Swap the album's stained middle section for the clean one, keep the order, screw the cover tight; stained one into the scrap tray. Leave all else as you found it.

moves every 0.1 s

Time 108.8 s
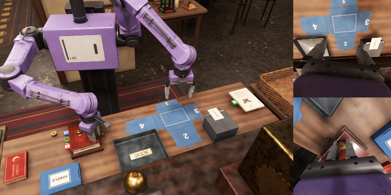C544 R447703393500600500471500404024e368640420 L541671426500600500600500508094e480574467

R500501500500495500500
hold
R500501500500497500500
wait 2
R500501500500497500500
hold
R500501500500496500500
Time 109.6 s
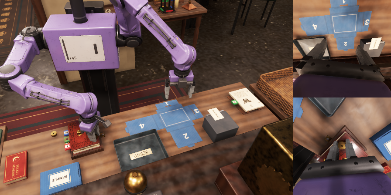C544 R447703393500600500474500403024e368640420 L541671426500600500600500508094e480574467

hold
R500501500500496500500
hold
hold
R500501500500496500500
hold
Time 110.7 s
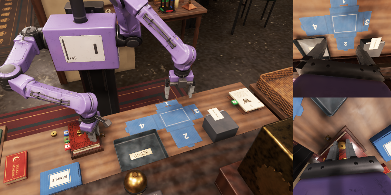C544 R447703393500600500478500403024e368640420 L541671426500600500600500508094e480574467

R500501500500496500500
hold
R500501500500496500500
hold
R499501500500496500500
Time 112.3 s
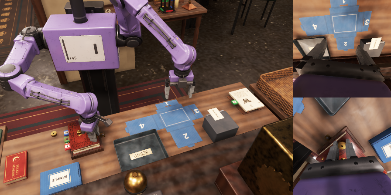C544 R448703393500600500483500401024e368640420 L541671426500600500600500508094e480574467

hold
hold
R500501500500497500500
R500501500500497500500
hold
R500501500500496500500
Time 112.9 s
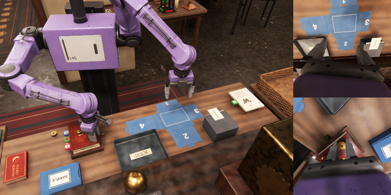C544 R447703393500600500485500401024e368640420 L541671426500600500600500508094e480574467

hold
hold
R499501500500497500500
R499501500500497500500
R499501500500496500500
hold
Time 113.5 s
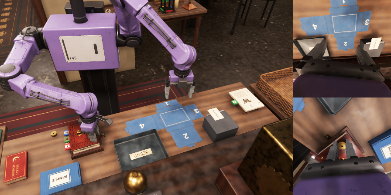C544 R448703393500600500487500401024e368639420 L541671426500600500600500508094e480574467

hold
R500501500500497500500
R500501500500497500500
hold
R500501500500497500500
R500501500500496500500
hold
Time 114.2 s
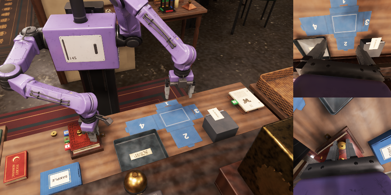C544 R447703393500600500489500401024e368639420 L541671426500600500600500508094e480574467

R500501500500497500500
hold
hold
R500501500500480500500
R500501500500461500500
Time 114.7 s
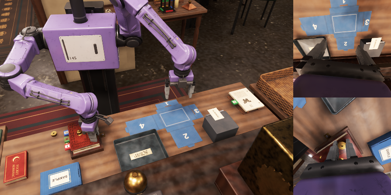C544 R447703393500600500498500400025e369639420 L541671426500600500600500508094e480574467

R500501500500446500500
R499501500500443500500
R499501499500456500500
hold
R500501499500489500500
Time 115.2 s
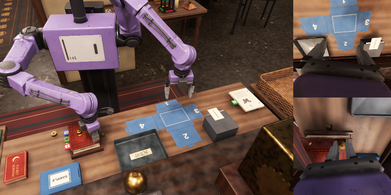C544 R447703393500600500554500416024e369636420 L541671426500600500600500508094e480574467

R500501499500495500500
hold
R500501500500497500500
hold
R500501500500497500500
hold
R500501500500496500500
hold
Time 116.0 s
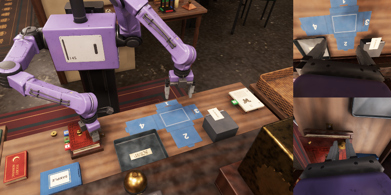C544 R447703393500600500555500417024e369636420 L541671426500600500600500508094e480574467

hold
R500501500500496500500
hold
hold
R500501500500496500500
hold
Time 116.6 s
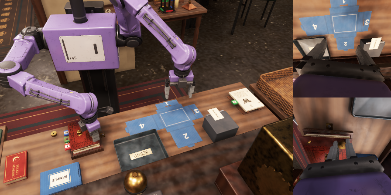C544 R447703393500600500557500418024e369636420 L541671426500600500600500508094e480574467

hold
R500501500500496500500
hold
R500501500500496500500
hold
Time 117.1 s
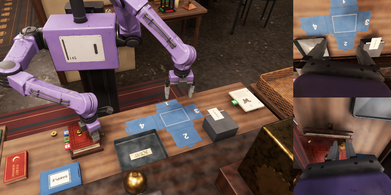C544 R447703393500600500558500419024e369636420 L541671426500600500600500508094e480574467

R500501500500496500500
hold
hold
R500501500500496500500
hold
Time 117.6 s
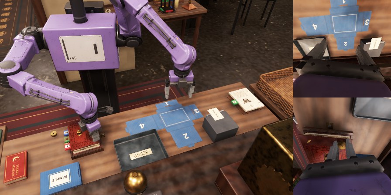C544 R447703393500600500560500420024e369636420 L541671426500600500600500508094e480574467

hold
R500501500500496500500
hold
hold
R500501500500497500500
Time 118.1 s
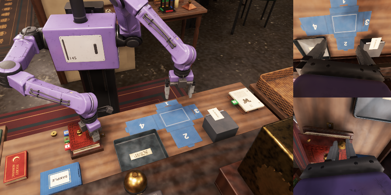C544 R447703393500600500561500421024e369635420 L541671426500600500600500508094e480574467

R500501500500497500500
R500501500500496500500
hold
hold
R500501500500497500500
R500501500500496500500
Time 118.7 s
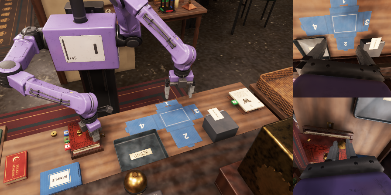C544 R447703393500600500563500422024e369635420 L541671426500600500600500508094e480574467

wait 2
R500501500500497500500
R500501500500497500500
hold
R500501500500496500500
hold
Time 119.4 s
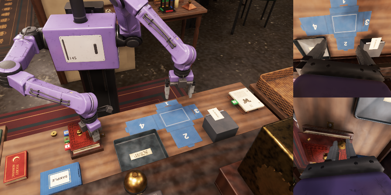C544 R447703393500600500564500424024e369635420 L541671426500600500600500508094e480574467

hold
R500501500500497500500
R500501500500497500500
hold
R500501500500496500500
hold
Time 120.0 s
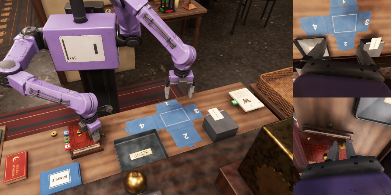C544 R447703393500600500566500425024e369635420 L541671426500600500600500508094e480574467

hold
R500501500500497500500
R500501500500497500500
hold
R500501500500497500500
hold
R500501500500497500500
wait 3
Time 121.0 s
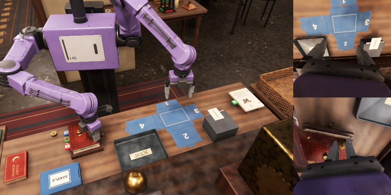C544 R447703393500600500568500427025e369635420 L541671426500600500600500508094e480574467

R500501500500480500500
R500501500500463500500
R500501500500448500500
R500500500500446500500
R500500500500459500500
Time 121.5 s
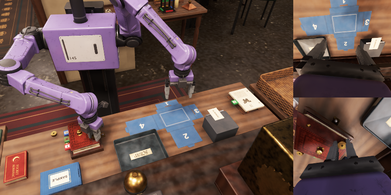C544 R447703393500600500593500462025e370633420 L541671426500600500600500508094e480574467

R500500500500476500500
R500501500500489500500
hold
hold
R500501500500498500500
R500501500500497500500
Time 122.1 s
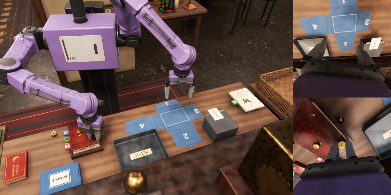C544 R447703393500600500598500482024e370632420 L541671426500600500600500508094e480574467

hold
hold
R500501500500497500500
hold
R500501500500497500500e499501500
